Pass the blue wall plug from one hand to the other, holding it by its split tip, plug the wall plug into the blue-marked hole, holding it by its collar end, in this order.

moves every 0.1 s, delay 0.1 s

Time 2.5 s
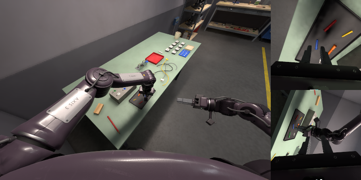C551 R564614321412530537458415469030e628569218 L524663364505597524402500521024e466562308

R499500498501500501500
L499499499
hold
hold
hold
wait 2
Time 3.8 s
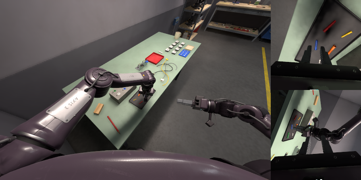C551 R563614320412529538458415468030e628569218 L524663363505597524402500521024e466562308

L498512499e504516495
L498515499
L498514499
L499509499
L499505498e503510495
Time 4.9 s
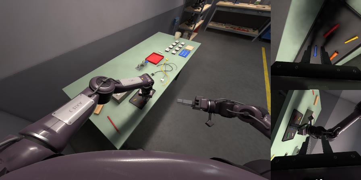C551 R563614320412529538458415468030e628569218 L524671364505597524402500521024e467570306

hold
hold
hold
hold
R498499499 L499498498
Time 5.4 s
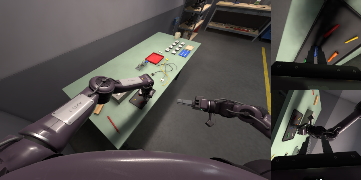C551 R563614320412529538458415468030e628569218 L524671363505597525402500521007e467570306

R494500501 L498491498
R489501504 L497483498500501499500
R480503509 L496474496499508498500
R473505513 L495467493498516496500
R472504512500500500500 L493471491499519495500
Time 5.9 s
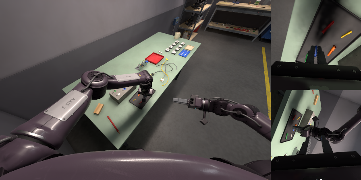C551 R555616324412529537459415468030e630567225 L523660362511597523406503533007e457563310

R476504511 L493478490499519495500
R478505510 L494480489500520495500e473484503
R475506511 L492480487501523494500e470482502
R469507512 L490481485502525492500
R466508513 L489482485503525491500
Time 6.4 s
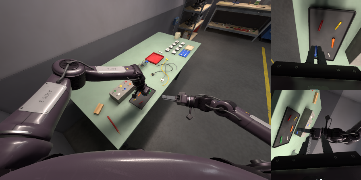C551 R541620332412528537459415468030e627577235 L519649356530594516428511569007e437553311

R465508512 L487483484504525491500
R465508511 L486484483505525491500
R467510509 L486485482506525490500
R469510507 L485485480507524490500
R472509505 L483485479508522490500e467492487
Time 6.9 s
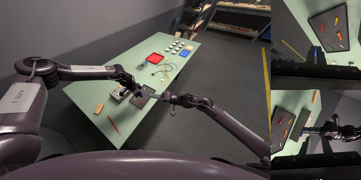C551 R523625338412529537459415468030e618593244 L512641347551586506470511595007e418549306

R478507502 L482485478508520490500
R486506500 L483487479507517492500
R491503500 L488491485504511495500
R494502500 L493495491502505497500
R497501499 L496497495501502499500
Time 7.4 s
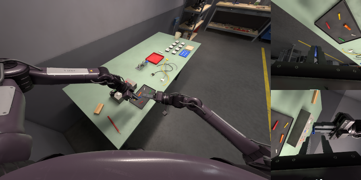C551 R516628339412529537459415468030e614598247 L505635338563578500497503600007e405546300

R499500499 L497498497501501499500
R499500499
L499500498500500500500
hold
hold
hold
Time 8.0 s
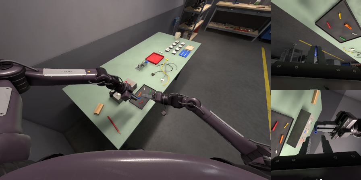C551 R515629339412529537459415468030e614599247 L504634337563577500498502600007e404546299

hold
hold
R501499499 L501500500
hold
L500499499
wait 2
R494502498
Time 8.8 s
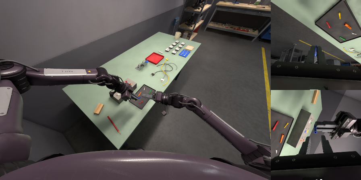C551 R515628339412529537459415468030e614598247 L505634338563577500498502600007e404546299

R489505497500500499500
R486507498
R485506499
R489504499
R494502499
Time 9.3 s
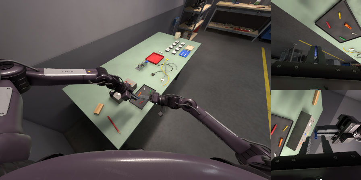C551 R509632339412529537458415468030e610602249 L505634338563577500498502600007e404546299

hold
hold
hold
R500499498500500500470
hold
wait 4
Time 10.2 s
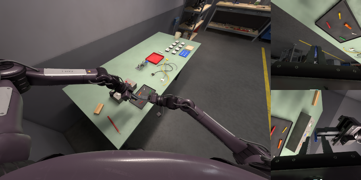C551 R509632339412530537458415468030e610602249 L505634338563577500498502600007e404546299

hold
hold
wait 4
L500499499500500500523
hold
hold
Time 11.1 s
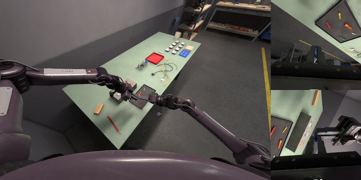C551 R509632339412530537458415468008e610602249 L505634338563577500498502600007e404546299

hold
hold
hold
L497497498
L492492498
R499499501500500498500 L483485499500500501500
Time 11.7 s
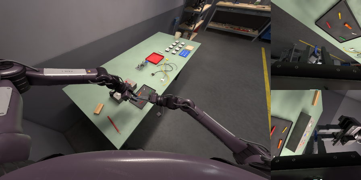C551 R509632339412530537458415468008e610602249 L504634337563578500498502600030e402546298

R498498504501500495500 L472479499500500502500
R493498511502501489500 L463476500500500504500e481481483
R485499520503502482500 L458476500500501505500e483481482
R480500526503501478500 L457478500500501505500e484483481
R477501529503501477500 L456480499500500506500
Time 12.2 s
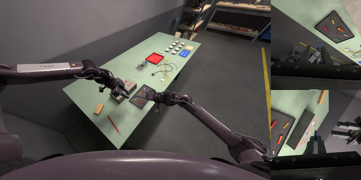C551 R504632346420545540441427466008e605602262 L486622338558581500498502600030e392537288

R476501530503501476500 L456479500500500506500
R476502529502500476500 L455479500499501505500
R476503529501499476500 L456481499499501504500
R476504529501498476500 L459482499500500504500
R476506528500498477500 L466485500500500503500e494491487
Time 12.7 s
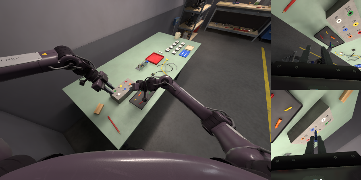C551 R491634363447574542416461463008e582595289 L462611338551586499498502600030e384533275

R476509527499498477500 L477489499500500502500e498493493
R479511525499497478500 L488493499
R484514520498497480500
R490515513498498486500 L501499499
R496511505500499493500
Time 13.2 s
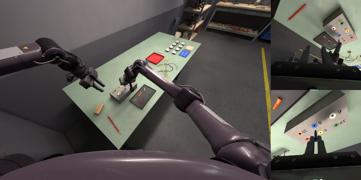C551 R480641377479590537409496458008e552579302 L453607338549587499498502600030e383531272

R501507500500500498500 L502499498
R502505499
hold
R500501498
hold
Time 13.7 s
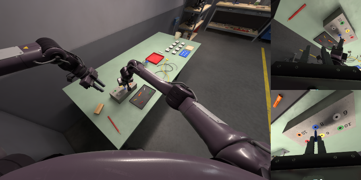C551 R479644378483591537409500458008e549579302 L453607338549587499498502600030e383531272

hold
hold
hold
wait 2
R502499498 L502499499
hold
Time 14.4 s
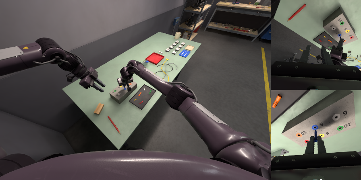C551 R479644378483591537409500458008e549579302 L453607338549587499498502600030e383531272

R503498498 L502499498
R502498498 L502499498
hold
hold
R501501498
R501503498
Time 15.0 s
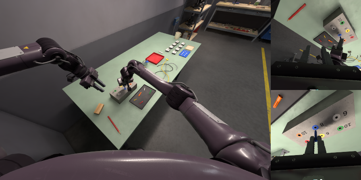C551 R479644378483591537409500458008e549579302 L454607338549587499498502600030e383531272

R502505498
R502506498
R502507498
R501507498
R501507498
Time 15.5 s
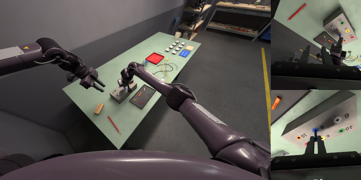C551 R479648378483591537409500458008e549580302 L454607338549587499498502600030e383531272

R501508499
R501508499
R501507498
R502508498 L501499499
R502510498500500500500
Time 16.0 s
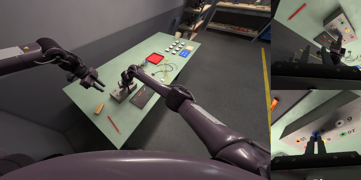C551 R479652378483591537409500458008e549582301 L454607338549587499498502600030e383531273

R502510498
R502507499
hold
hold
hold
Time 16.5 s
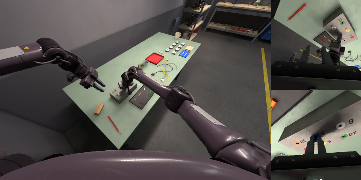C551 R479653378482591538409500458008e548583301 L454607339549587499498502600030e383531273

R501500500500500500500
hold
hold
hold
R501499498
hold
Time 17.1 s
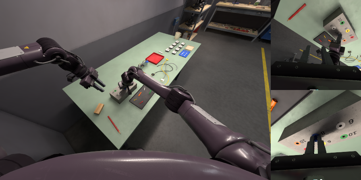C551 R479653378482591538409500458008e549583301 L454607339549587499498502600030e383531273

hold
hold
R501499499500500500510
R501499499500500500509
hold
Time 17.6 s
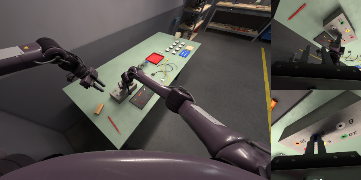C551 R479653378483591538409500458008e549583301 L454607338549587499498502600030e383531272

hold
R501497498
R501492498
R502488500499500500500
R501488501
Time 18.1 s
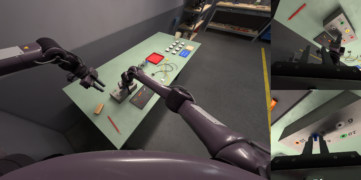C551 R479652378483591538409500458017e549582301 L454607338549587499498502600030e383531272

R500490501500500500500
R500494500
hold
hold
R502499498500500500483
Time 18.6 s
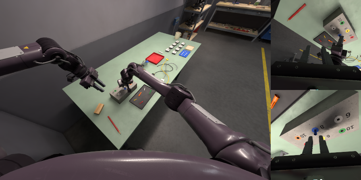C551 R479648379483591537409500458017e548580302 L454607338549587499498502600030e383531272

hold
hold
hold
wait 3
R501500498
R501501498501500500500
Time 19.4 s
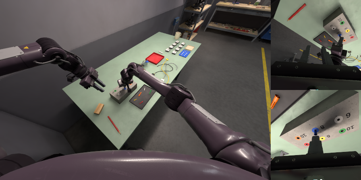C551 R479649379483591537409500458000e548580302 L454607338549587499498502600030e383531272

R501504498
R502508498501500501500
R502510498
R502514498
R502519498
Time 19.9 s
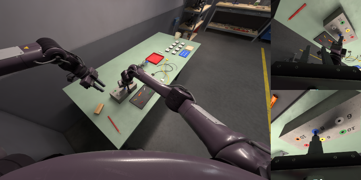C551 R478650380482590539409500458000e549582302 L454607339549587500498502600030e383531273

R502523498
R502522498
R502515498
R502513498
hold
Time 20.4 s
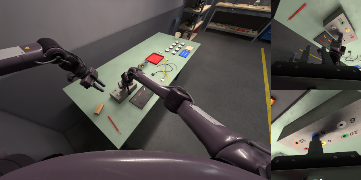C551 R478654380482590539409500458000e547583302 L453607339549587499498502600030e383531274

hold
hold
R502512498498500499540
R502508498499500499540
R502500498499500500540
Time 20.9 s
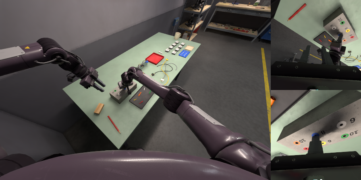C551 R478654380482591539409500458000e546582302 L453607339549587499498502600030e383531274

R503486497499500500540
R503470496500500500540
R503461494
R504463491
R504473493
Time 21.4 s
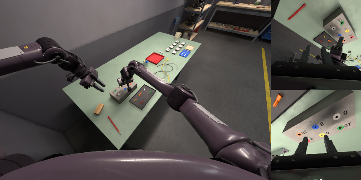C551 R479642377483591538409500458045e551581302 L454607338549587499498502600030e383531272

R502484496e499491504
R501492498
hold
R501499498
hold
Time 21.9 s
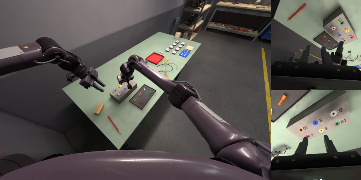C551 R480635376483591538409500458045e552578303 L454607338549587499498502600030e383531272

hold
hold
hold
hold
hold
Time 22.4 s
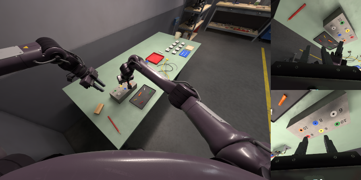C551 R480635376483591538409500458045e552578303 L454607338549587499498502600030e383531272

hold
hold
hold
hold
hold
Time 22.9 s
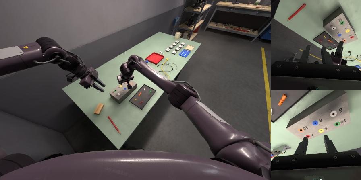C551 R480635376483591538409500458045e552578303 L454607338549587499498502600030e383531272

done
